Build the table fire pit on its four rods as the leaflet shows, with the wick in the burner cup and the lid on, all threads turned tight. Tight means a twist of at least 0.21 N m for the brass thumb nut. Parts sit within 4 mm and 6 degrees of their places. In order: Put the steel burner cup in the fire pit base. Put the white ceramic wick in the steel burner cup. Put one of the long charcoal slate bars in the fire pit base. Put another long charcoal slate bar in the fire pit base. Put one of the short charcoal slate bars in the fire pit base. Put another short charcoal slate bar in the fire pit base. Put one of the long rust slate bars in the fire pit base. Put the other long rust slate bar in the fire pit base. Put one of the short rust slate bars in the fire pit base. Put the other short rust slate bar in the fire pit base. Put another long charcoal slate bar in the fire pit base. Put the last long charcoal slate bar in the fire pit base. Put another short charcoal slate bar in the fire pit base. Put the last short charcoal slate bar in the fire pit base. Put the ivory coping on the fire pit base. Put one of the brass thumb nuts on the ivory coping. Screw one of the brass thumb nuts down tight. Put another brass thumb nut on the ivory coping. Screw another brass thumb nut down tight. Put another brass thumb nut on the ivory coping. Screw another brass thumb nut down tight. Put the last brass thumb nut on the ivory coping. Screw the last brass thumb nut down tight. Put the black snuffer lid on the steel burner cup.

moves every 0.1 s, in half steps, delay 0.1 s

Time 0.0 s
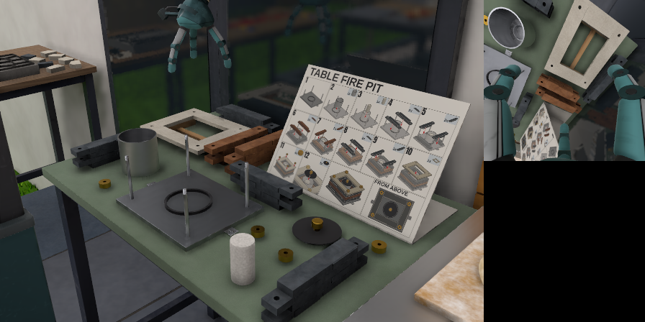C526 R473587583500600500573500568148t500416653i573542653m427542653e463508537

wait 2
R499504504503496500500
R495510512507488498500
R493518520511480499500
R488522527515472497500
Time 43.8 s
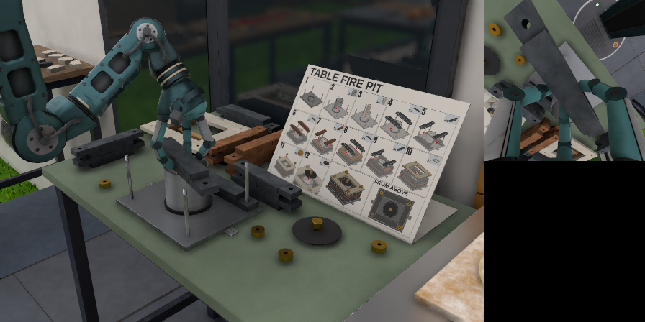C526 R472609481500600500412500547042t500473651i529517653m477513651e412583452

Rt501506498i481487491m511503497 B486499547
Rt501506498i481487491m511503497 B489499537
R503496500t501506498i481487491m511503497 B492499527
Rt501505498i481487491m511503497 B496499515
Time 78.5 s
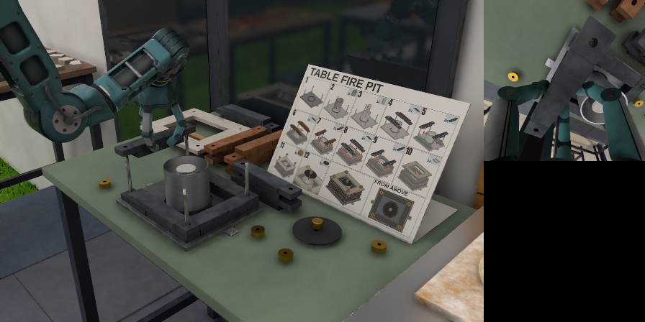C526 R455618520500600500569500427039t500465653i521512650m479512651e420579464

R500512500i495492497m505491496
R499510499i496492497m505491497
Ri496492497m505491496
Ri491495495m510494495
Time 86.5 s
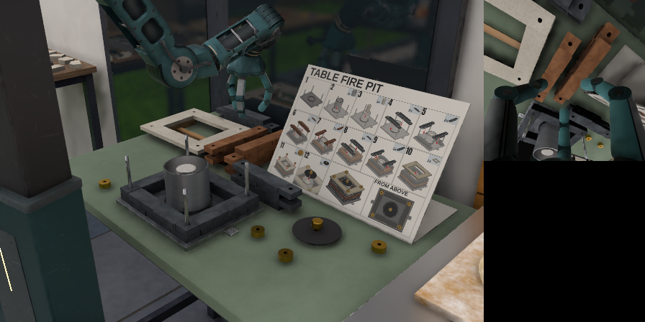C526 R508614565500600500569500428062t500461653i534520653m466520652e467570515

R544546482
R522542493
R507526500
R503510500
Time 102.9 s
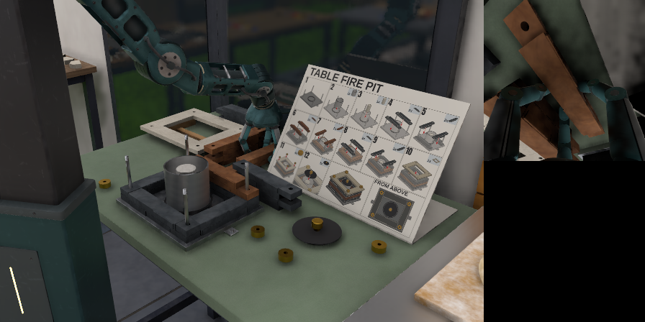C526 R516647565498600504468503405044t500471651i528516652m475514651e461568511

R492418502502492499500
R481394505501480498500m510494496
R456390514501460498500
R437400528499442498500
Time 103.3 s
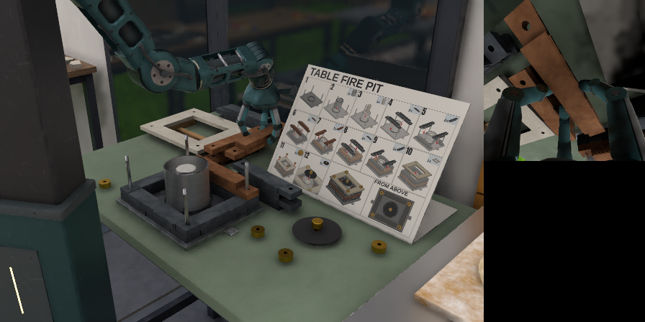C526 R514631565498600505478504403041t500474650i530517653m478513650e457571508

R426422541499428496500t500506498
R426440554501420496500
R425456560501416498500
R426464562501416498500
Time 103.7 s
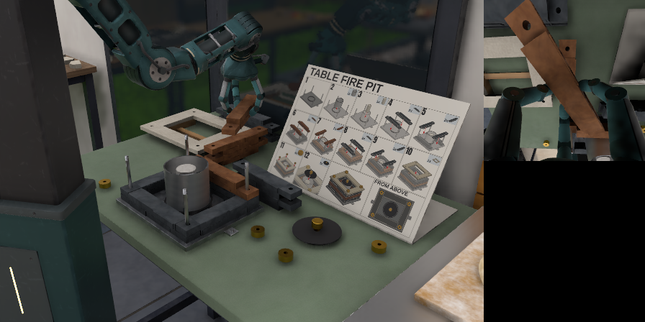C526 R499616574499600504528504404041t500474650i530517653m478513650e455570512

R428472564501416496500
R431476565501416496500
R435480564501418498500
R439482563501418496500
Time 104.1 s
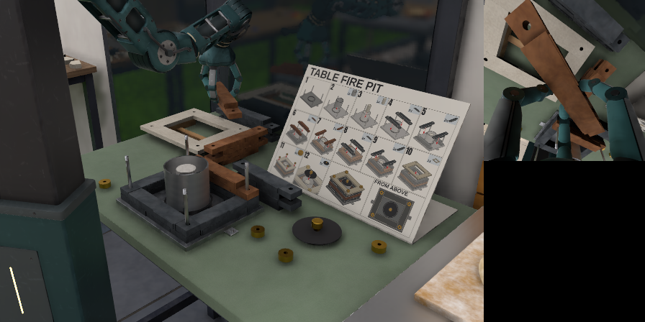C526 R484612587499600504578503437041t500474650i530517653m478513650e456565523

R447486563504418493500
R455488562506418492500
R465492560509420489500
R472492558511420487500
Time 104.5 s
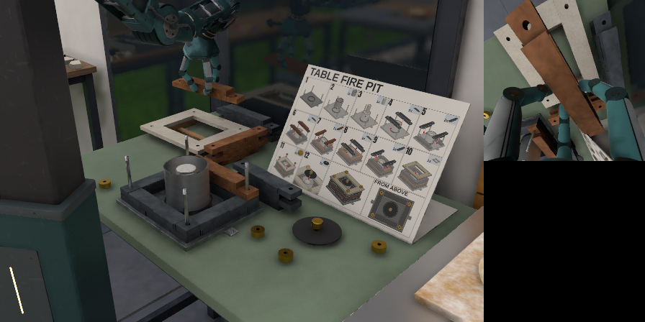C526 R474610601502600506600499491041t500474650i530517653m478513650e455554537

R486496547512422482500
R498498536513422480500
R508502521513422478500
R513500511512422476500
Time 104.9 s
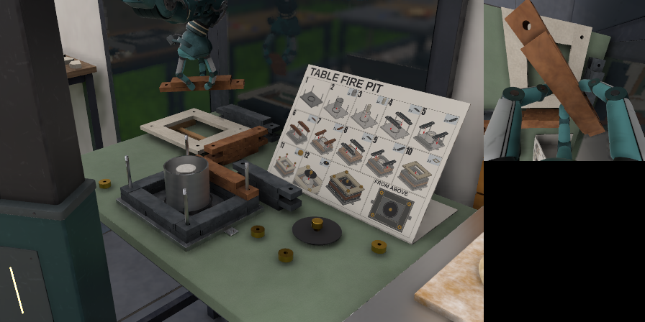C526 R472611610508598517588485545041t500474650i530517653m478513650e454541549

R516500500506422478500
R517498493500420477500
R517496493494420479500
R517496495492420477500
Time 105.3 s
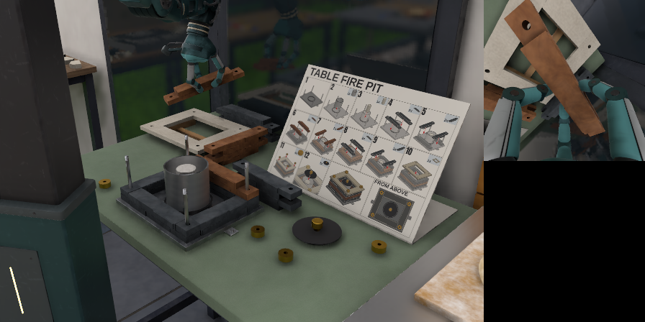C526 R476611610511596525547472584041t500474650i530517653m478513650e451541551

R518492499492420477500
R520492498492424479500
R527490486494436479500
R533490470500446479500
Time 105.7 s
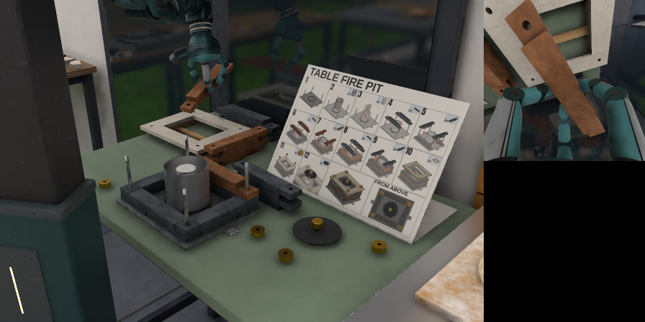C526 R479611610511596526498474597041t500474650i530517653m478513650e448542551

R536490451503454481500
R535488424501460481500
R530486400499466482500
R522488386498470484500
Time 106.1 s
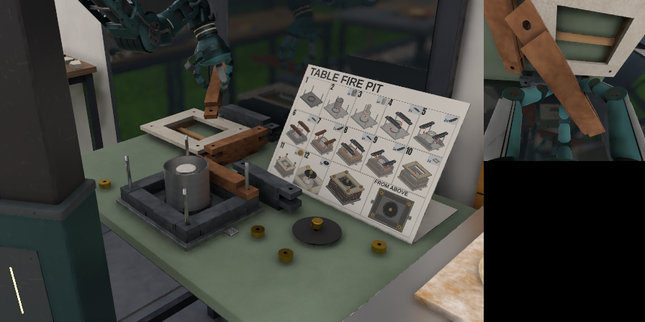C526 R488609598516594530458479588040t500474650i530517653m478512650e445558539

R513486384496474487500
R505488384492476488500
R499488384490478488500
R489492387489478491500
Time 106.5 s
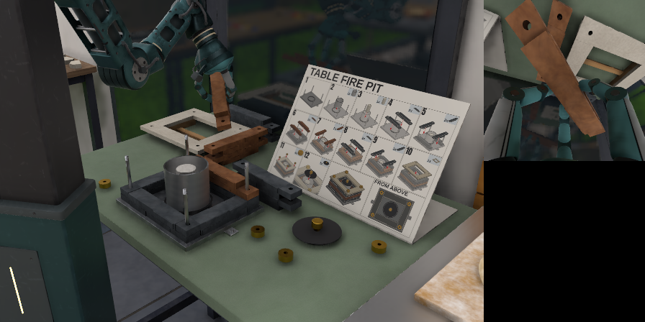C526 R490608574519594529441487579040t500474650i530517653m478512650e439573519

R481492387488478493500
R473496389485476498500
R467496391483474499500
R460498395480472502500
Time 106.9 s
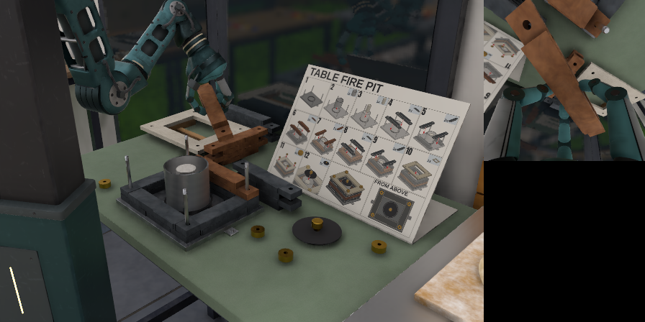C526 R486608550517596523428496569040t500474650i530517653m478512650e431580501

R456500400476470505500
R456502417475470507500
R459504435475470509500
R467502455480474510500
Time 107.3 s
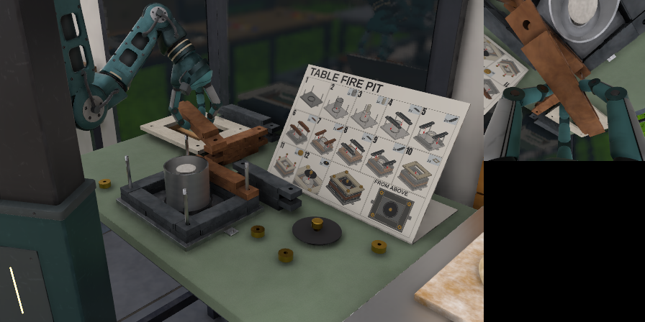C526 R477608531511599511415504552040t500474650i530517653m478512650e423583487

R476502473484480509500
R489500489491490507500
hold
R500496500
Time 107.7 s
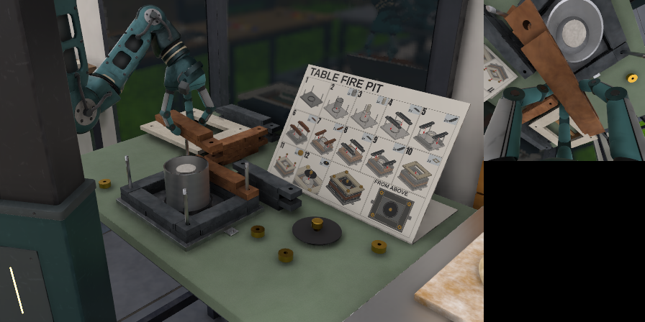C526 R472609525505600502409503541040t500474650i530517653m478512650e420583483

hold
B499500500
B491500504
B477500510
